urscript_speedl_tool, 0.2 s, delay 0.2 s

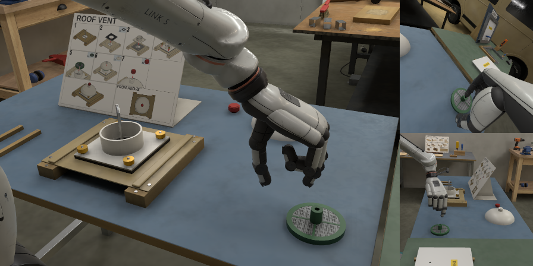R 143 429 622, -3 100 0, 100 3 -5, 35, tips 21 27 177, 21 105 178, 9 62 105, -14 57 94, -30 55 85. Base. Camera 526, -2 47 88, 100 4 0

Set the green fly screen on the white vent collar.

speedl(in_tool([-0.024, 0.067, 0.057, 0.00, 0.00, 0.00]), a=5)
rq_move(190)
set_thumb([0.000, 0.000, 0.000])
set_index([0.000, 0.000, 0.000])
set_middle([0.000, 0.000, 0.000])
set_ring([0.000, 0.000, 0.000])
set_little([0.000, 0.000, 0.000])
set_base([0.000, 0.000, 0.00])
